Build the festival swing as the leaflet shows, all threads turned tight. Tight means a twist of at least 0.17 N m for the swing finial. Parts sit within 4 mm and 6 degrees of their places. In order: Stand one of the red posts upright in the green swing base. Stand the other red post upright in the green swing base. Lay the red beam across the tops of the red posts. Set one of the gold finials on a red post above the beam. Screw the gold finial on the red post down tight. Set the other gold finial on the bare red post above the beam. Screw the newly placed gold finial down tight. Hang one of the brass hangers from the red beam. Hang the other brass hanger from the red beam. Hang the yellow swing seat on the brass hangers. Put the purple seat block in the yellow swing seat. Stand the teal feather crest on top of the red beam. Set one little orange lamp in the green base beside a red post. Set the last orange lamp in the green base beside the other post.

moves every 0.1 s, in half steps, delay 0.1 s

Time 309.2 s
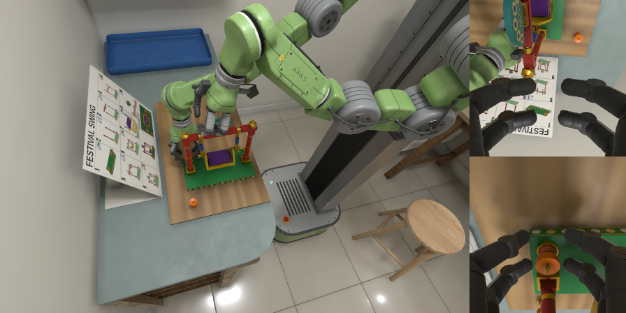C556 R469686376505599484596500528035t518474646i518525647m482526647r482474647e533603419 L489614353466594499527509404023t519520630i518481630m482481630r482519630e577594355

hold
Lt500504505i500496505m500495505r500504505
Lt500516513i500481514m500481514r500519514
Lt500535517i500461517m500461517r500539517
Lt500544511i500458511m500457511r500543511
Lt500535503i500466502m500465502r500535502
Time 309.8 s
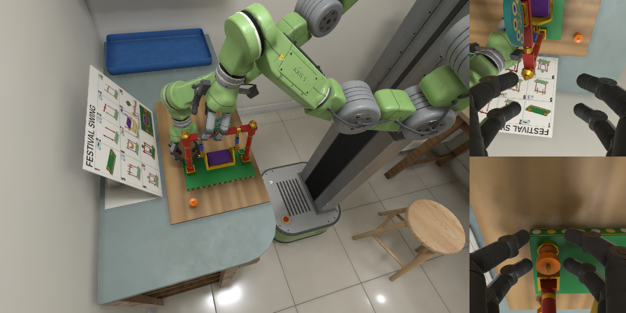C556 R469686376505599484596500528035t518474646i518525647m482526647r482474647e533603419 L489614353466594499527509404077t519546647i518453648m482453647r482547647e577594355

Lt500520498i500481498m500481498r500519498
hold
hold
R502474506 L499502478500500494500t499497500i500501500m500502500r500499500
R501452516 L493508456497500488500t499488500i500507500m500508500r500493500
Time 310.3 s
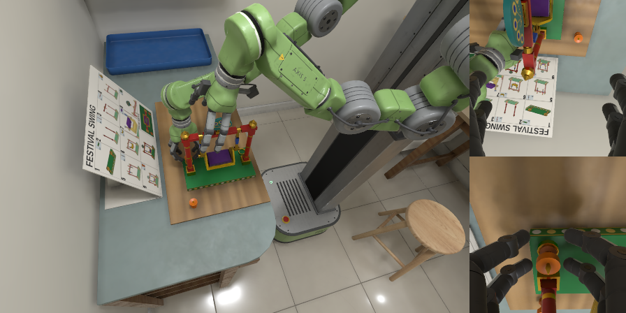C556 R469685376505599484596500528035t518474646i518525647m482526647r482474647e533603419 L489614353466594499527508404126t519574647i518427647m482427647r482573647e577594355

R495448544502506502500 L491534446497500486500t500487500i500511500m500512500r500488500
R491456575502512502500 L491564448497500488500t500490500i500511500m500511500r500489500e477522479
R492472593504522506500 L494586462497500492500t500494500i500510500m500511500r500490500
R496486596506530508500e531542544 L496594476498500494500t500496500i500510500m500511500r500489500
R500494596507534510500e533542542 L501600482498500496500t500496500i500510500m500511500r500489500
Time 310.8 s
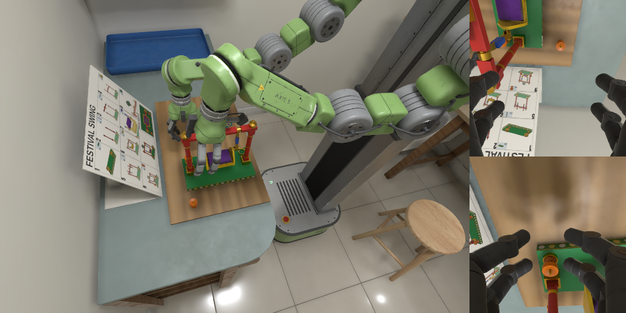C556 R466675393499599486599503516035t518474646i518525647m482526647r482474647e539611428 L486630340478597497528504404100t518558647i518442647m482443647r482558647e572597350

R498494594505536510500e530536538 L501600482498500498500t500495500i500510500m500511500r500489500e504526496
R498494592505534510500e511514519 L499602482498502498500t500493500i500510500m500511500r500489500e504536496
R498496592503534512500 L499602482498502498500t500492500i500511500m500511500r500489500e498544496
R498496590501534514500 L499598484498500498500t500492500i500511500m500512500r500489500
R498496592503534512500 L499592484498500498500t500492500i500511500m500512500r500488500
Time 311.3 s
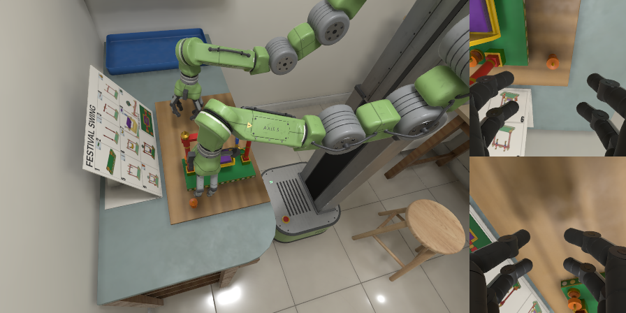C556 R465673419485598491598514483035t518474646i518525647m482526647r482474647e548620439 L485658335482598496527501404074t518548647i518458647m482460647r482541647e573607348

R496492590501534514500 L499572488498500498500t500491500i500512500m500505500r500489500
R498494590499534514500 L501550492t500491500i500505500m500505500r500494500
R500494590499532514500 L502526496t500489500i500506500m500504500r500496500
R499494584499530514500 Lt500497499i500506499m500506499r500494499
R500496568499526510500 L502498500t500489497i500519495m500518495r500482495
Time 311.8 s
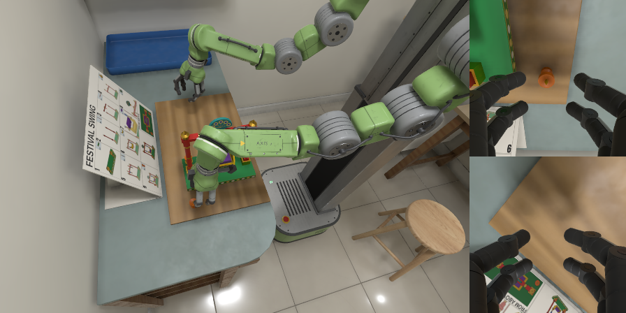C556 R463672444471596498585525454035t518474646i518525647m482526647r482474647e557626448 L485673332483598495527500404048t518534647i518470647m482471647r482529647e572612347

R499496548499518508500 Lt500495500i500501500m500500499r500500499
R500498524500510504500 Lt500493499i500506498m500506498r500495498
Lt500501501i500491502m500491502r500509502
Li500494501m500494502
hold
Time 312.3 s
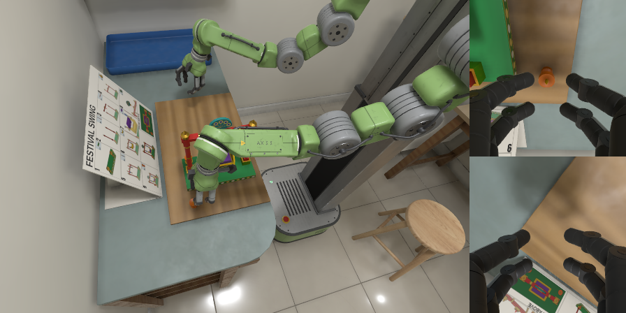C556 R462672453466594500578528444035t518474646i518525647m482526647r482474647e559627451 L485673332483598495527500404035t518527646i518476646m482476645r482524646e572612347

hold
hold
hold
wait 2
L500516500
L498534500
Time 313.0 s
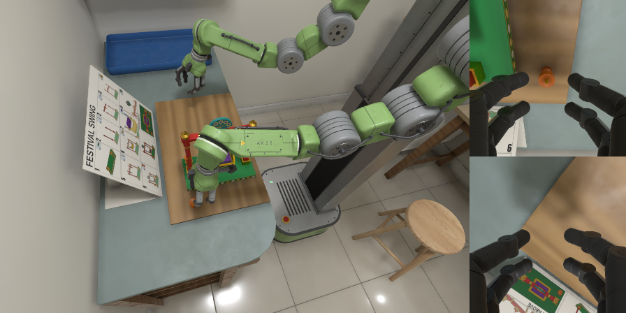C556 R462672453466594500578528444035t518474646i518525647m482526647r482474647e559627451 L485674332483598495527500404040t518528646i518472647m482472647r482528646e572612347

L498548498
L496552498500500500500
L498550498
L498542498
L500530500
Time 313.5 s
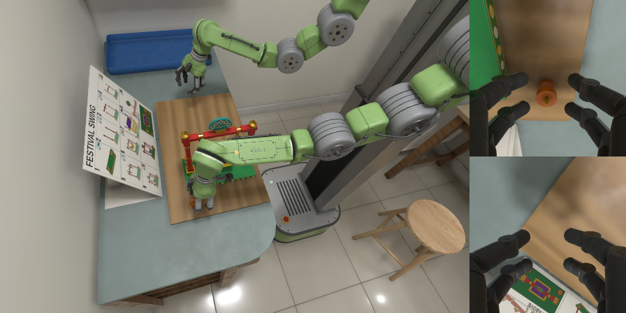C556 R462672452466594500578528444035t518474646i518525647m482526647r482474647e559627451 L484687332484599495527499404040t518528646i518472647m482472647r482528646e570613347

L500520500
hold
L502500500
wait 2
Lt500498500i500503500m500503500r500498500
Lt500492500i500508500m500509500r500492500
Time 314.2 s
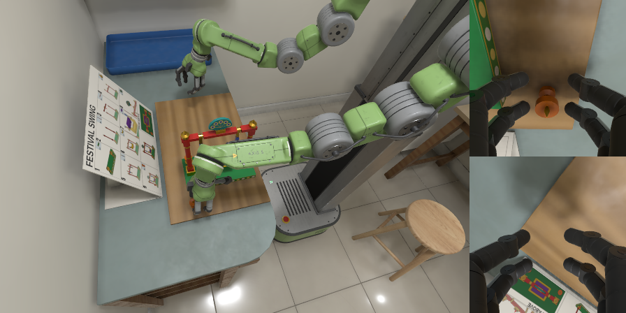C556 R462672453466594500578528444035t518474646i518525647m482526647r482474647e559627451 L483691332484598495527499404040t518528646i518472647m482472647r482528646e569614347

Lt500494500i500505500m500505500r500495500
Lt500496499i500507498m500507498r500493498
Lt500499500i500502500m500502500r500498500
Lt500496500i500504500m500504500r500496500
Li500503501m500499501r500502501
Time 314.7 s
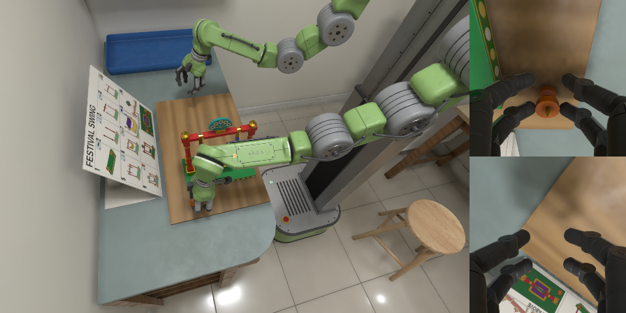C556 R462672453466594500578528444035t518474646i518525647m482526647r482474647e559627451 L483691332483598495527499404026t518522646i518480646m482479646r482521646e569614347

Lt500496500
Lt500498499i500505498m500507498r500493498
Lt500492497i500513495m500517495r500483495
Lt500488495i500518492m500523491r500478492
Li500514494r500479492
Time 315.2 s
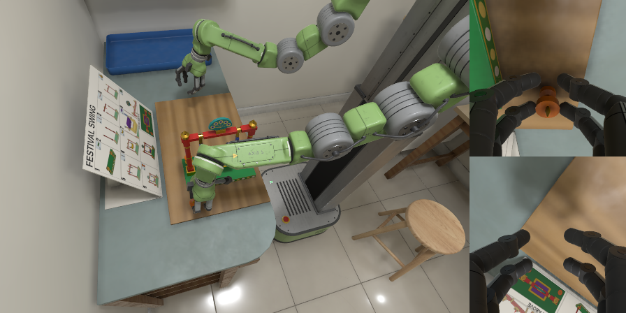C556 R462672452466594500578528444035t518474646i518525647m482526647r482474647e559627451 L483691332484598495527499404012t518515645i518487644m482481646r482520646e569614347

Lt500495498i500507497m500520492
Lt500501501i500499501m500515495r500485495
Lt500507503i500490505m500505499r500495499
Lt500508503i500488505m500502500r500497500
Lt500506503i500490504m500503500r500496500
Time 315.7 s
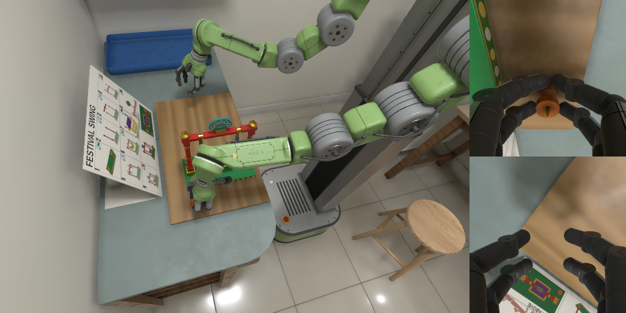C556 R462672453466594500578528444035t518474646i518525647m482526647r482474647e559627451 L483691332483598495527499404005t518513645i518491644m482481647r482520647e569614347

L504496500m500504500r500494500
L504480500502500500500m500505499
L506460502m500506498r500493499
L508432501m500507498r500492498
L510412503m500508498
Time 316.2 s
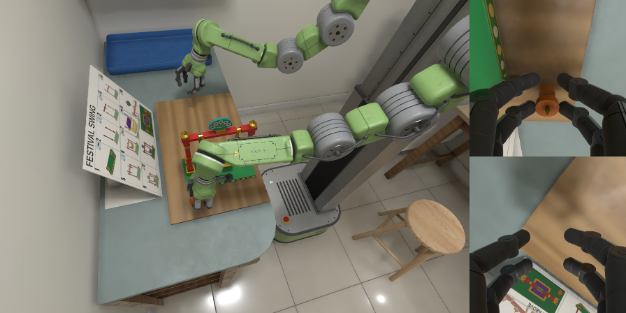C556 R462672452466594500578528444035t518474646i518525647m482526647r482474647e559627451 L484685332484599496527500404017t518517647i518484646m482480648r482520648e570613347

L508396501r500491498
L504392502m500509497r500491497
L502392500r500490497
L502390500m500510497
L502390500m500511497r500489496
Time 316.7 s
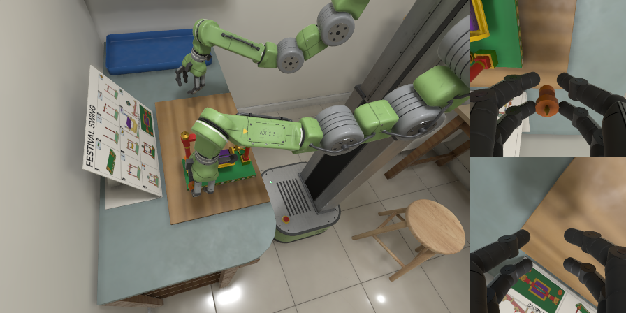C556 R462672453466594500578528444035t518474646i518525647m482526647r482474647e559627451 L485657333483598495527500404017t518517647i518484646m482480648r482519648e571607347

L502390502m500511496
L503390508502498500500m500512496
L501394520502492500500m500513496r500488496
L503406544500484498500r500488495
L504422568500476496500m500514495r500487495
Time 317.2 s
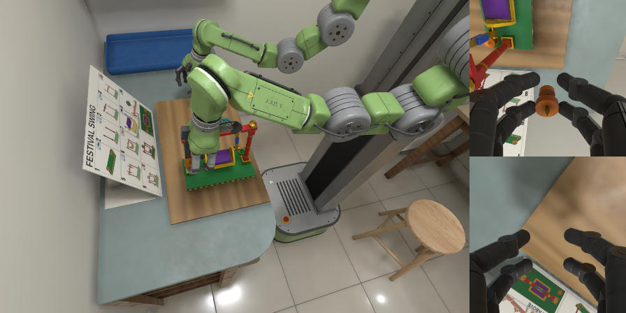C556 R462672452466594501578528444035t518474646i518525647m482526647r482474647e559627451 L485628336483598495531501405017t518517647i518484646m482480647r482519648e568594348

L504446588502468496500
L502468600502462498500m500515495r500486495e487466545
Re498500500 L503486606502460498500e489476549
L505496606502460498500m500516494
L509504606502460500500r500485494
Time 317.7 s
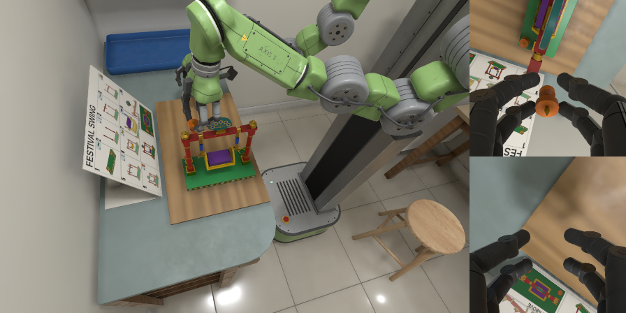C556 R462672453466594500578528444035t518474646i518525647m482526647r482474647e559627451 L485618362488599491560500420017t518517647i518484646m482480647r482519647e565582359

L515514603500460500500m500517494
R502496498 L524532593500460500500r500484494
L535550578500464500500m500518494
L546570555500470500500m500518493r500483494
L552582533500474502500m500519493
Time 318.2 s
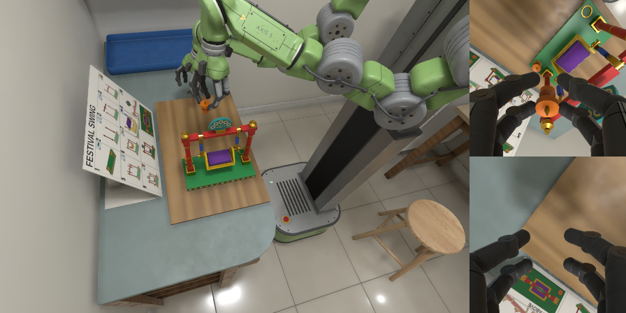C556 R462672453466594500578528444035t518474646i518525647m482526647r482474647e559627451 L490627387492599487585499447017t518517647i518484646m482481647r482519647e567580372

L557590514502480502500r500482493
Re498498500 L556592502502486500500e546564491
L556592498500488500500m500520492r500481493
L556592500500486500500
L556592500500486500500m500521492r500480493
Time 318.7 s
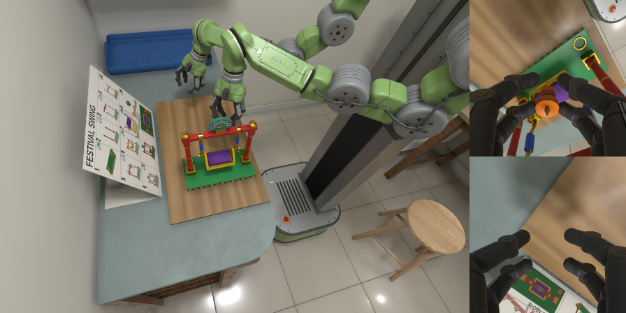C556 R462671452466594500578528444035t518474646i518525647m482526647r482474647e559627451 L505652390494599485592500462017t518517647i518484646m482481647r482519647e579595371

L556590500500488500500
L554588501500488500500
L552584499498488502500m500522491r500479492
L542568499498490502500
L532548500500494500500r500478492
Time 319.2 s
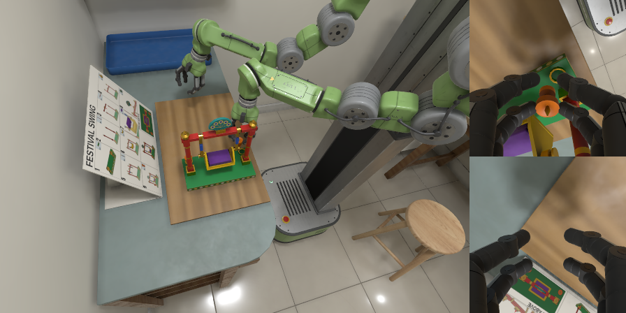C556 R462672453466594500578528444035t518474646i518525647m482526647r482474647e559627451 L519676391495598483596500473017t518517647i518484646m482481647r482519647e591607369

L518524499502496500500m500523491r500478491
Lr500477491
L500498498500500500500m500524490
Lr500476491
Lr500476490
